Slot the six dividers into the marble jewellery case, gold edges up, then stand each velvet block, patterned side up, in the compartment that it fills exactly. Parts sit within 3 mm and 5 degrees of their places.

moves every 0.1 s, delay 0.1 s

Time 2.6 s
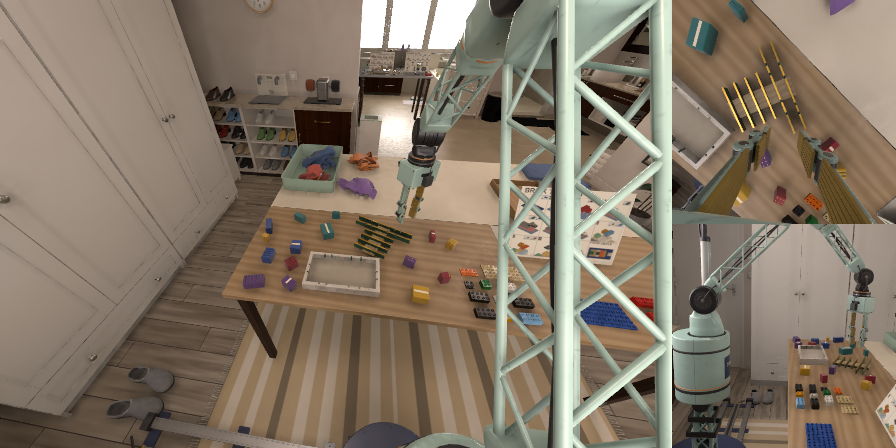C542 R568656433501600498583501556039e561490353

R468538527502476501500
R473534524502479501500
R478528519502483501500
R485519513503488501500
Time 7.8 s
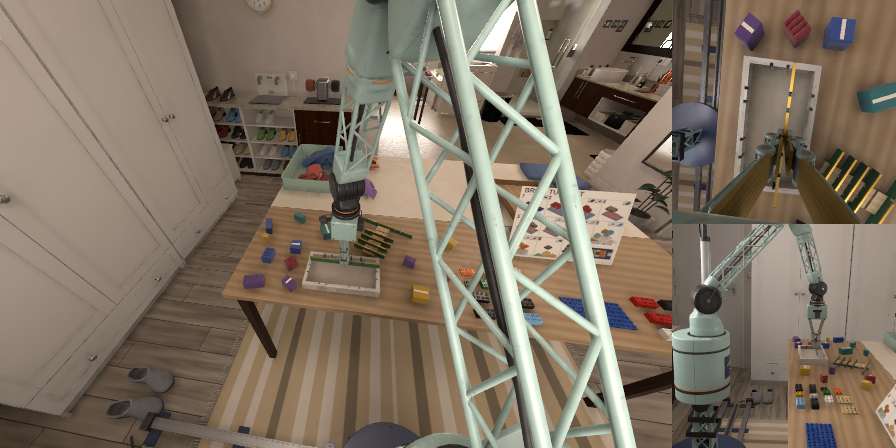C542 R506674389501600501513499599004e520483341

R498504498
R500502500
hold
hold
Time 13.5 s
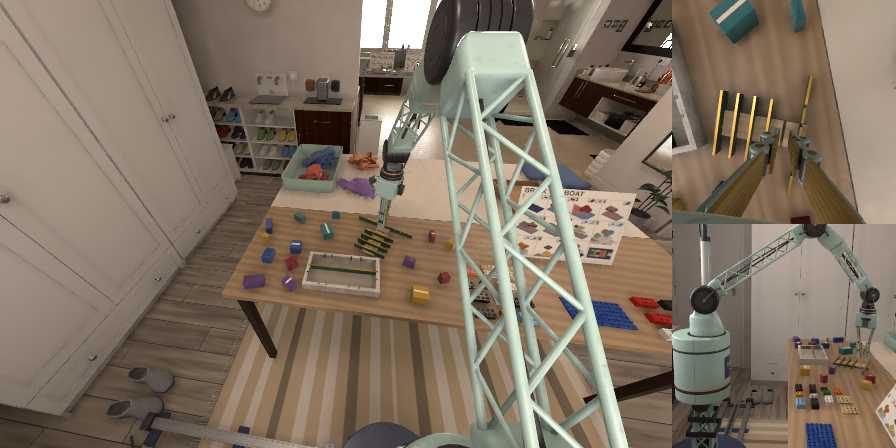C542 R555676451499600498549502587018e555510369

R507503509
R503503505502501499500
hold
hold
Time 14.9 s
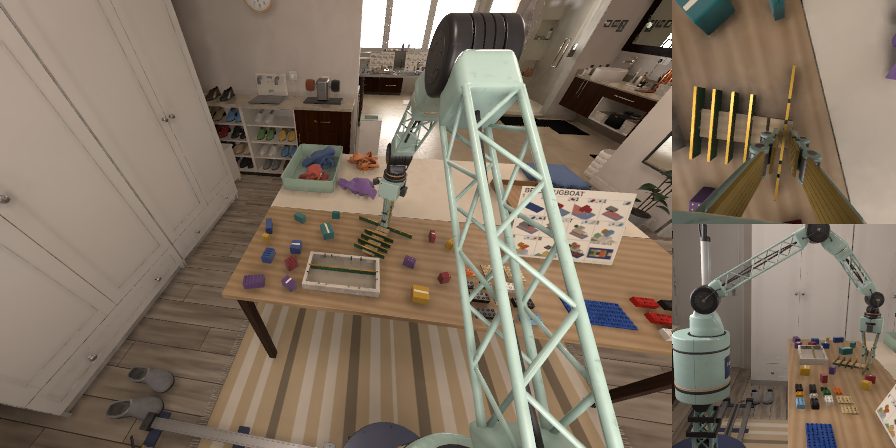C542 R558683454500600499551501586018e556515372

R500506500
R500502500
hold
hold
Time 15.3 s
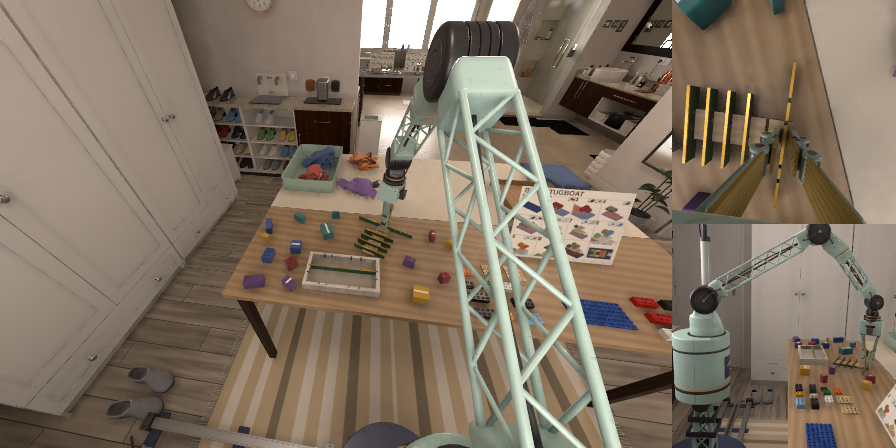C542 R558686454500600500551500586018e556516373

hold
R500500500500500500482
hold
hold
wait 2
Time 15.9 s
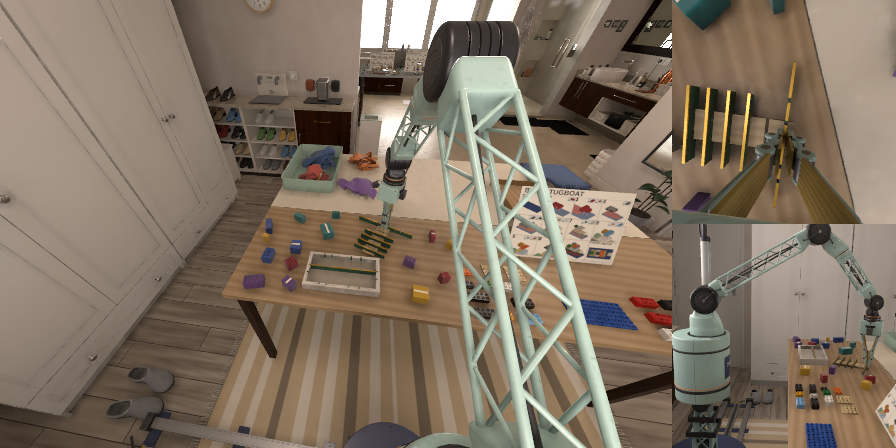C542 R558686454500600500551500586004e556516373

hold
R500498500
R500492500
R500485500
R500480500
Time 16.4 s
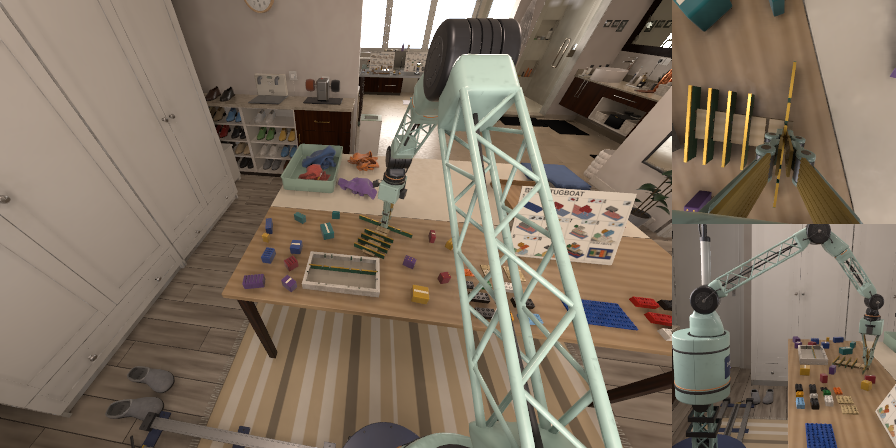C542 R558683454500600500551500586004e556514371

R498478497500506500500
R494476491499516500500
R487478482500527500500
R479487471499534500500
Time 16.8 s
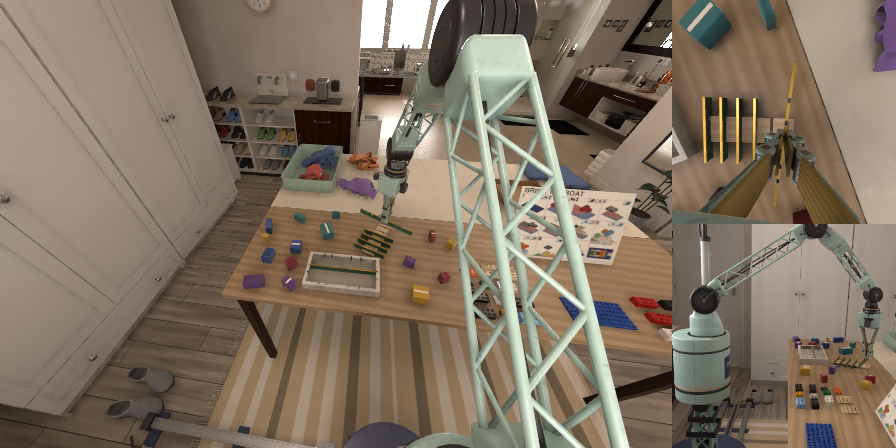C542 R555673451500600501569500573004e555506366

R474496464499537500500
R471500462498538500500
R472500461498538500500
R472500462498538501500
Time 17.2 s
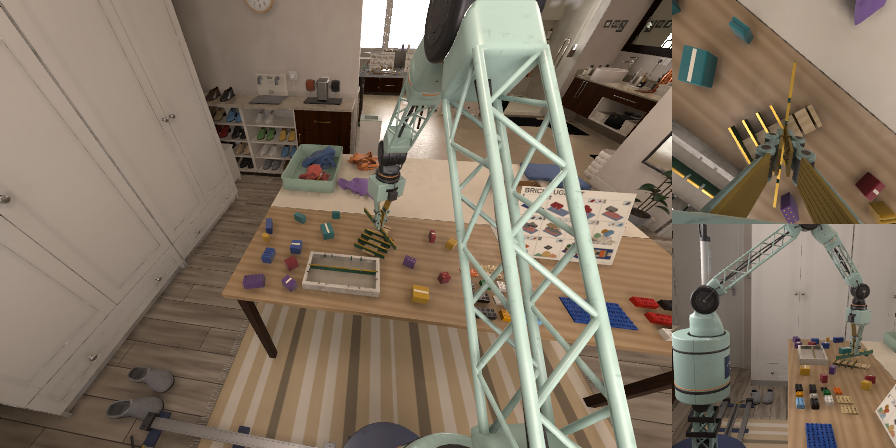C542 R544672435501600501597499526004e547497359

R473500461498538501500
R473501462498538501500
R473501463499537501500
R473501464499536501500
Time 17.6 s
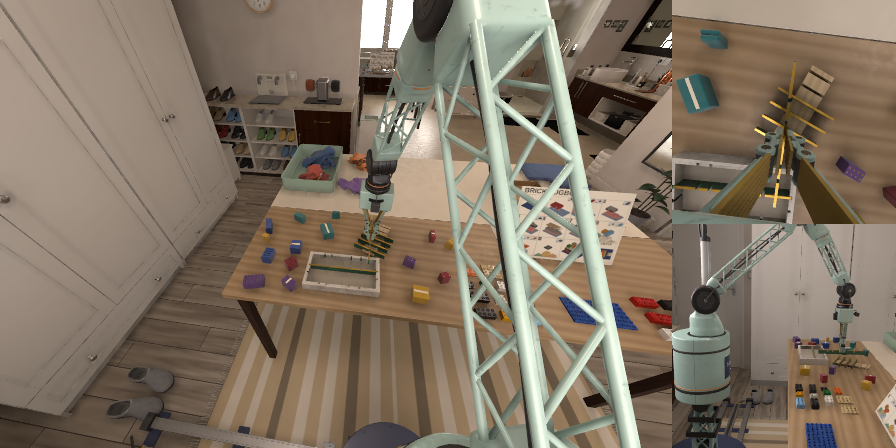C542 R532673417501600502594500465004e540490352

R473500464498536501500
R473501463498537501500
R474501463498537501500
R474500463499536501500
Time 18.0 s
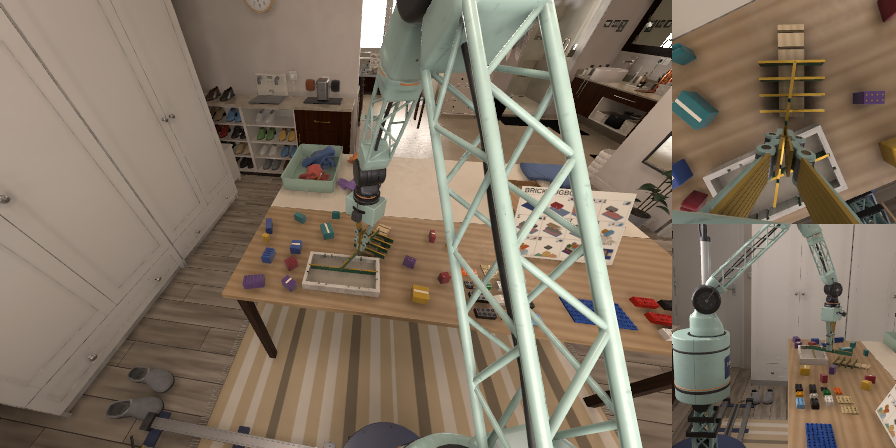C542 R521673402501600501563501422004e532485346

R474501463498536501500
R474501464498536501500
R475500465499535501500
R477501469499531501500
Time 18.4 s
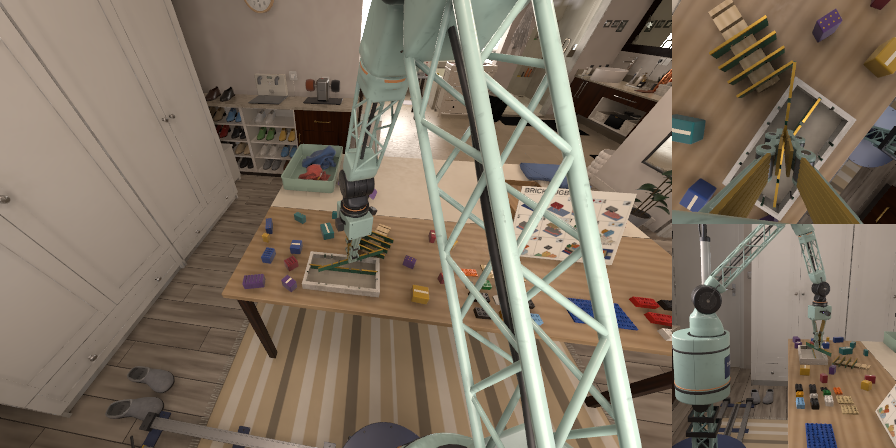C542 R510673387501600501516501401004e524481340

R481501474499526501500
R487503482498519501500
R491504488498514501500
R495505494499508501500
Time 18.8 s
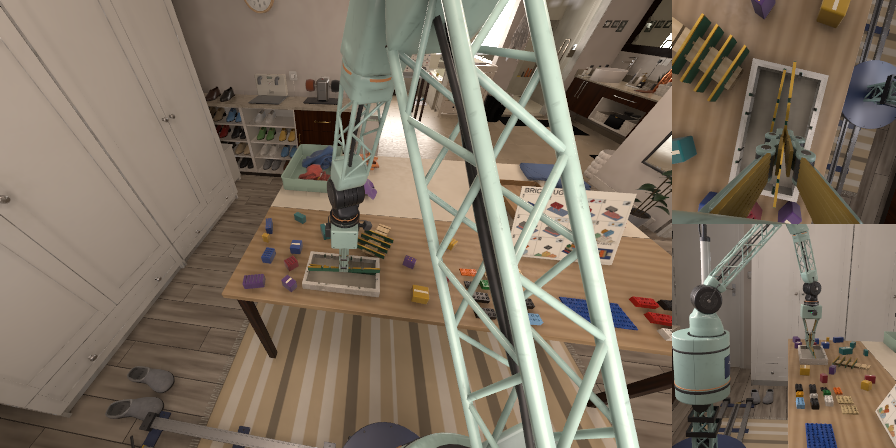C542 R505674380501600500491500400004e518480337

R498504498500504501500
R500502500500502501500
hold
hold
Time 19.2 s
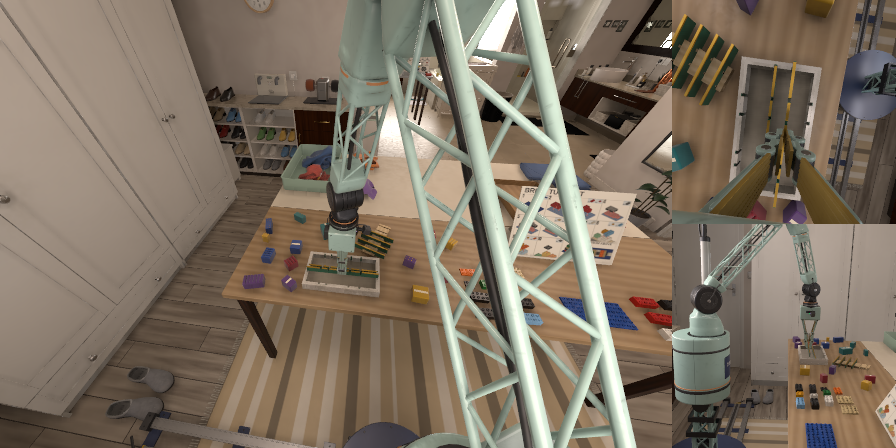C542 R504675380500600500487500401004e518481338

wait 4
R500501500
R501503500
R501505500
R501505500
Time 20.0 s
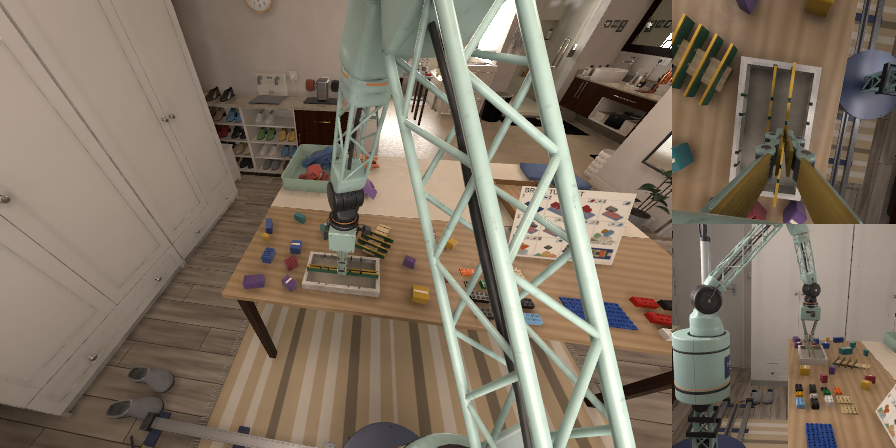C542 R505676380500600500487500401004e518482339

R500504500
R500503500
R499503500
R497502501
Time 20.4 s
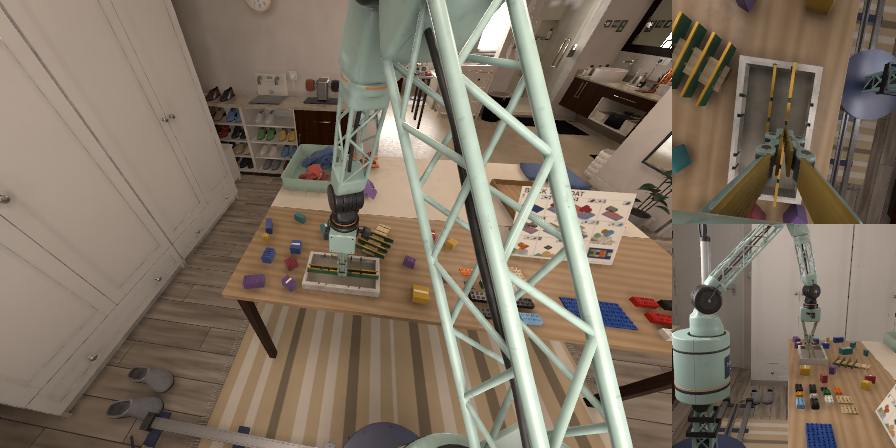C542 R505678380500600500487500401004e518483340

R496502501
R498503500
R500504500
R500505500
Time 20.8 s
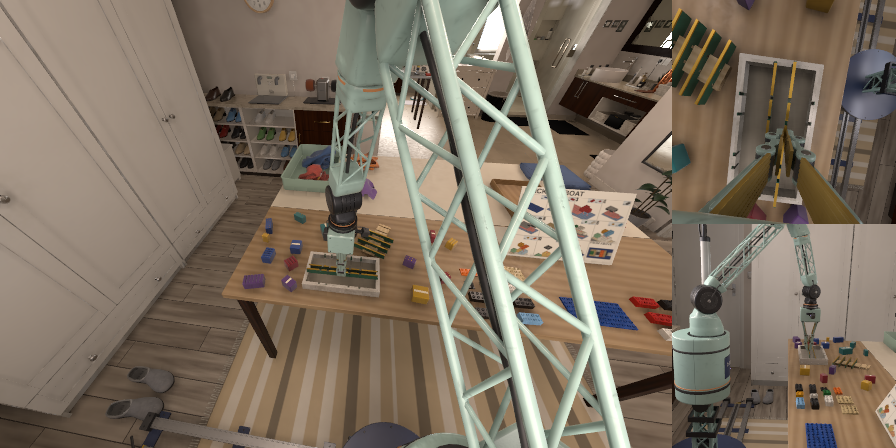C542 R504679380500600500487500401004e517484341

R501505500
R501506500
R501506500
R501506500
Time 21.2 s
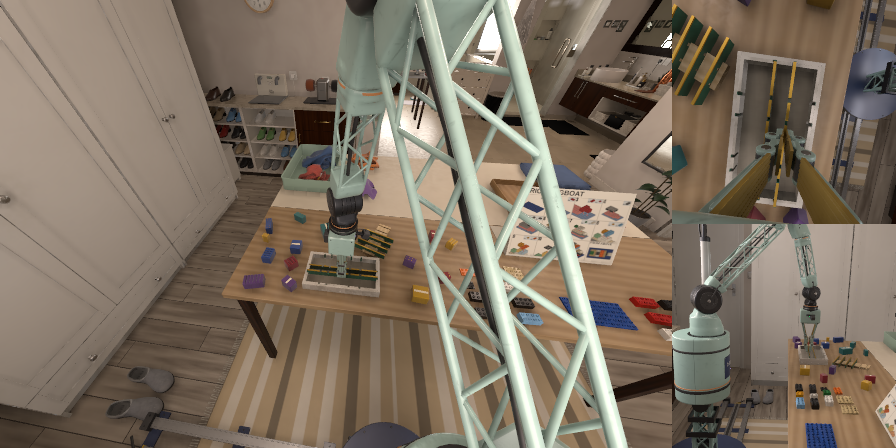C542 R504681380500600500487500401004e517485343

R500506500
R500506500
R500504500
hold
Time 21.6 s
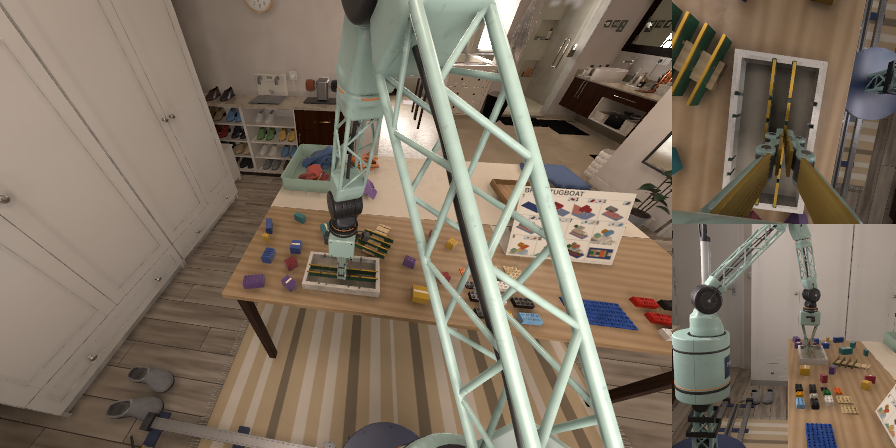C542 R504684380500600500487500401004e517487344

R500501500
hold
hold
R500501500500500500512
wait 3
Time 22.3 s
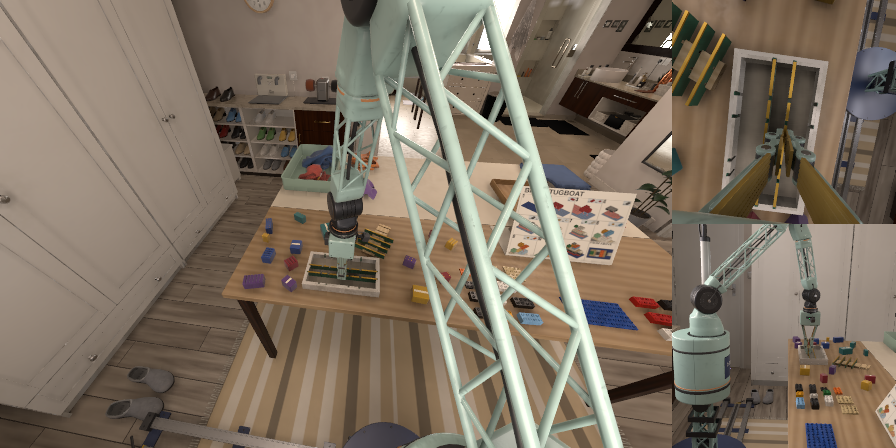C542 R504684380500600500487500401010e516487344

hold
hold
R500496500
R500487500
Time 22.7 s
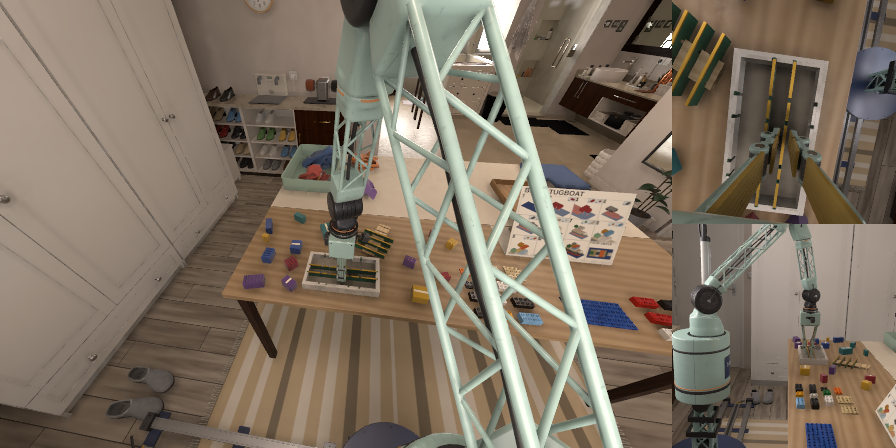C542 R504683380500600500487500401018e517487344

R506480505500502500500
R518479515500506500500
R529486524500509500500
R536493529499511500500
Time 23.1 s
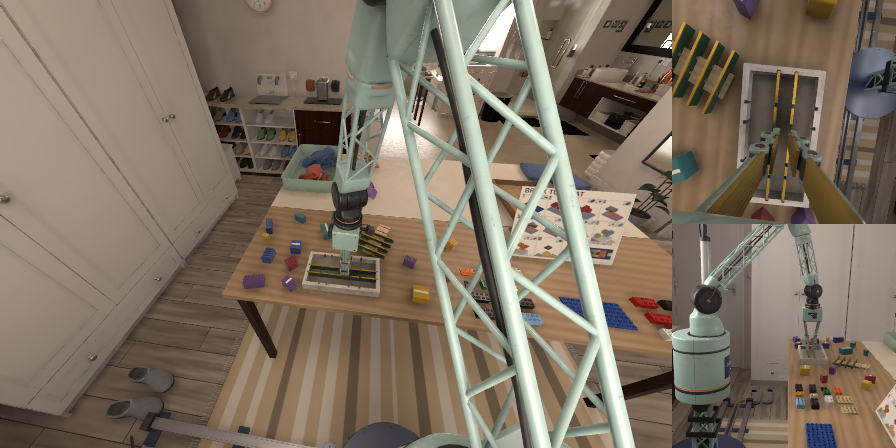C542 R511676385499600500480500402018e523482341

R538500531500512499500
R539503532500512499500
R538502531501511499500
R539502532501511499500
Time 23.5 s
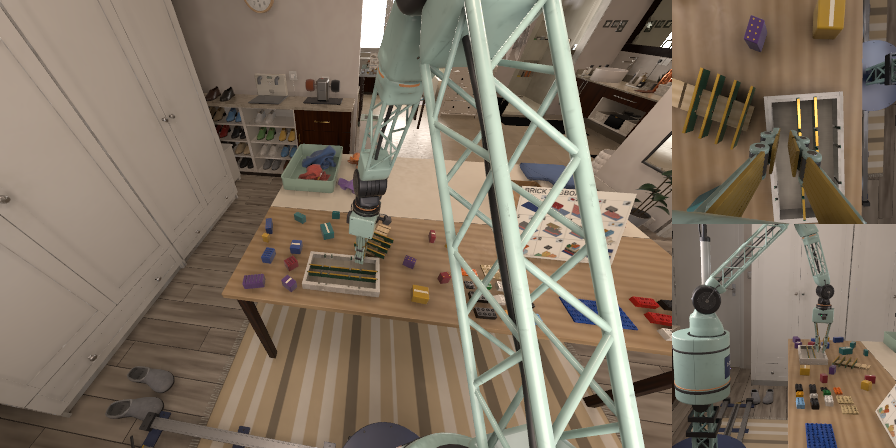C542 R527676398499600499464499407018e535485347

R536503529501511499500
R530502525501510499500
R523501518501507498500
R516502513501505498500
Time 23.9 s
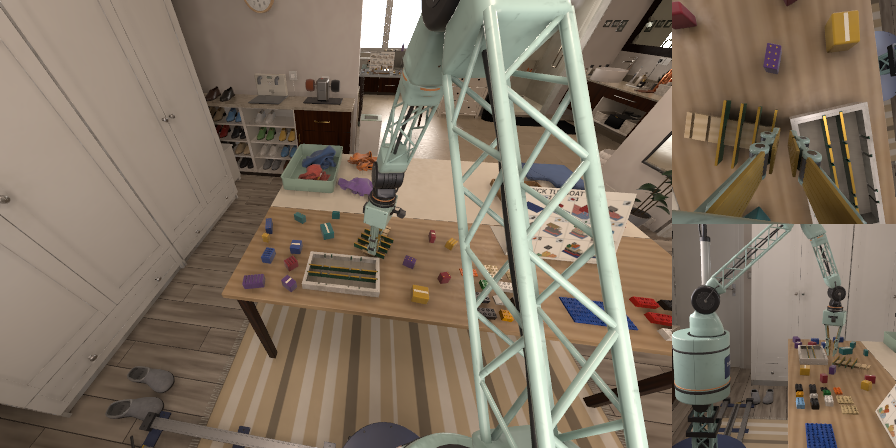C542 R539676409499600499451498413018e544489352

R510503508
R505503504501502499500
R501502502
hold
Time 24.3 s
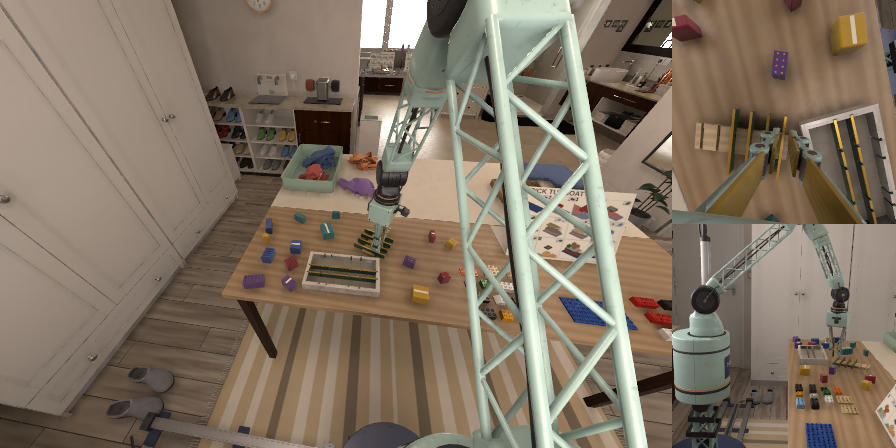C542 R542678411500600499448499414018e546491353

hold
hold
R500500500
hold
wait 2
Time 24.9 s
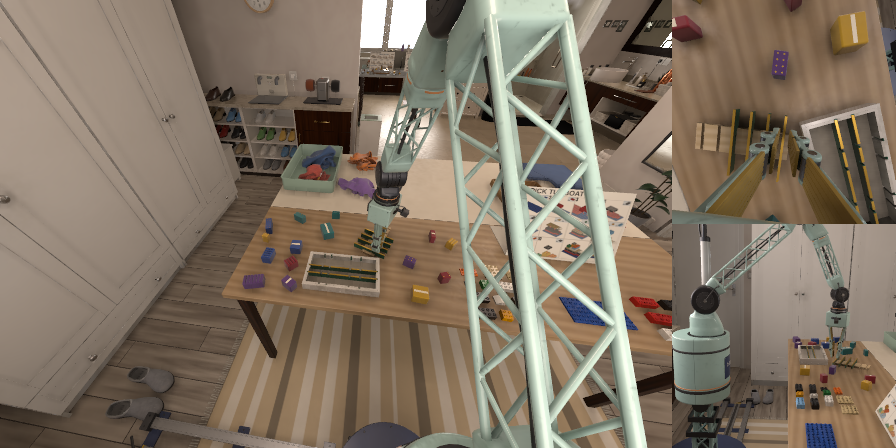C542 R542678411500600500448500414018e546490353

R500508500
R500515500
R500518501
R500515500
R500510500
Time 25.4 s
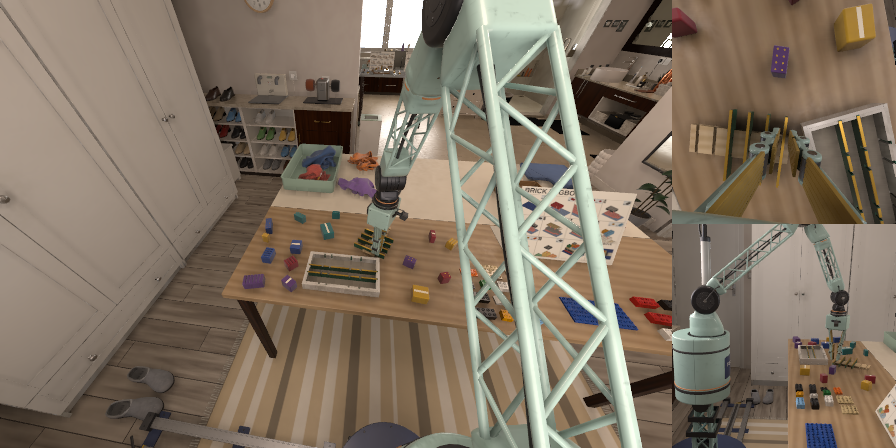C542 R542683412500600499449499414018e546495357

R500507500
hold
hold
hold
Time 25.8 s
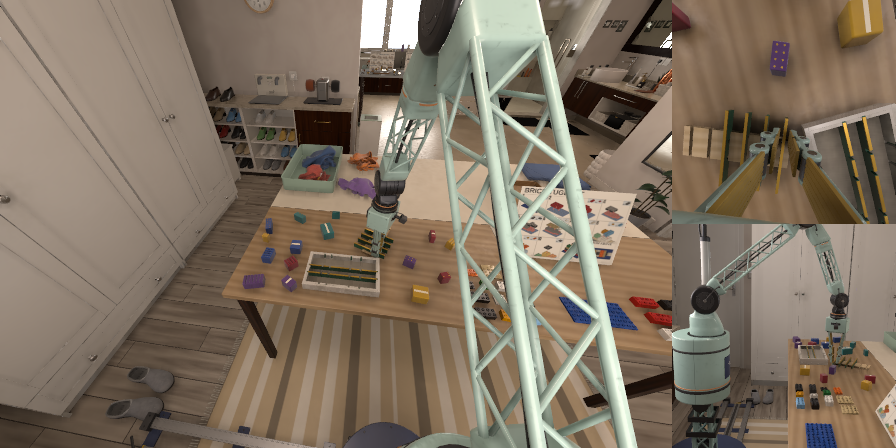C542 R542686411500600500448500414018e546496358

hold
R500500500500500500482
hold
hold
hold
